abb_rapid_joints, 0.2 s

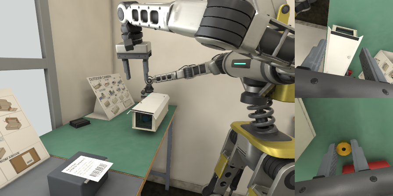R joints 55 67 -65 68 -100 78 -74, 446 -516 28, 0 0 -100, 95 -30 0, 25. L joints 104 16 -85 64 -66 94 124, 508 24 313, -10 -30 -95, 95 -31 0, 60. Torso joints 463. Base. Camera 479 605 368, -2 -97 -23, -100 2 2
T_ROB_R: MoveAbsJ [55.3,66.9,-64.8,67.6,-99.5,78.3,-73.7], vmax, fine, tool0;
T_ROB_R: g_MoveTo 24.9;
T_ROB_L: MoveAbsJ [104.2,16.2,-85.0,64.3,-66.0,93.9,124.2], vmax, fine, tool0;
T_ROB_L: g_MoveTo 59.9;
Set_torso [462.7];
Set_base [0.0,0.0,0.0];

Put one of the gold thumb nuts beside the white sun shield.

T_ROB_R: MoveAbsJ [58.6,69.7,-63.7,72.7,-99.1,83.3,-81.3], vmax, fine, tool0;
T_ROB_R: g_MoveTo 16.9;
T_ROB_L: MoveAbsJ [104.2,16.2,-85.0,64.4,-66.0,93.9,124.3], vmax, fine, tool0;
Set_base [0.1,0.0,0.0];
